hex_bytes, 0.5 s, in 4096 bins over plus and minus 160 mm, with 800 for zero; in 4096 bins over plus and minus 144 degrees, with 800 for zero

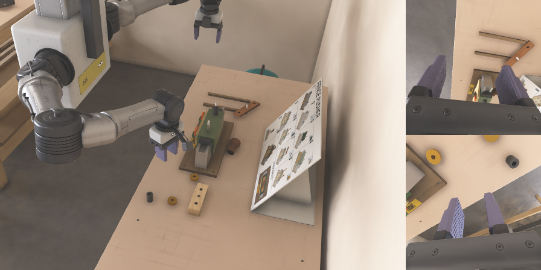R -58 853 957, 0 100 0, -65 0 -76, 34. L 63 740 1513, 0 100 0, 97 0 -24, 75. Base. Camera 989, 4 63 77, 100 -6 0

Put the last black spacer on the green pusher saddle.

897B9EB0880080182BA4880080080080080080033C800800800
